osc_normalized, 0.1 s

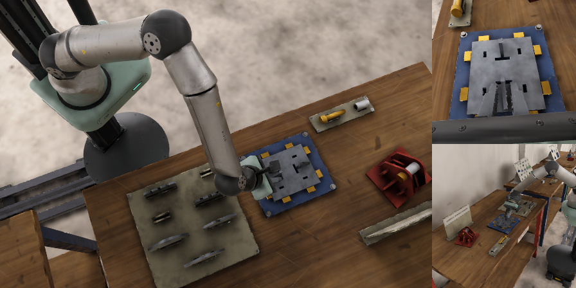R 658 154 40, 32 59 -74, 88 -47 0, 19. Camera 693 -165 1045, -21 27 -94, 77 63 0

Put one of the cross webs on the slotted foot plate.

[-0.011, -0.018, 0.043, 0.000, 0.000, 0.000, 0.57]
